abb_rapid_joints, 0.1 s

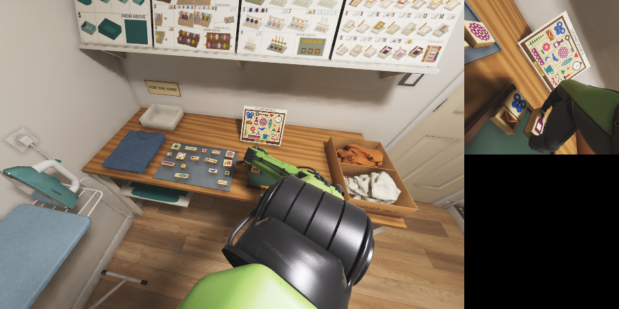R joints -6 45 72 -67 59, 322 -622 90, -34 -22 -92, 46 -89 4, 31, tips 15 15 124, 15 78 126, 6 44 71, -10 40 63. Torso joints 856. Base. Head -52 49. Camera 101 -61 828, 41 -52 -75, -78 -62 0
MoveAbsJ [-5.9,45.3,72.0,-67.3,59.3], vmax, fine, tool0;
g_MoveTo 30.8;
Set_thumb [15.2,15.3,124.4];
Set_index [14.7,78.3,125.9];
Set_middle [6.0,43.8,71.4];
Set_ring [-10.0,40.5,63.3];
Set_torso [856.0];
Set_base [0.0,0.0,0.0];
Set_head [-51.6,48.8];

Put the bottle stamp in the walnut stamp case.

MoveAbsJ [-5.8,45.2,72.0,-67.4,59.2], vmax, fine, tool0;
g_MoveTo 26.9;
Set_thumb [15.1,17.9,124.3];
Set_index [14.9,75.7,125.8];
Set_middle [6.0,43.8,71.3];
Set_ring [-10.0,40.5,63.9];
Set_base [0.1,0.0,0.0];
Set_head [-51.5,48.8];
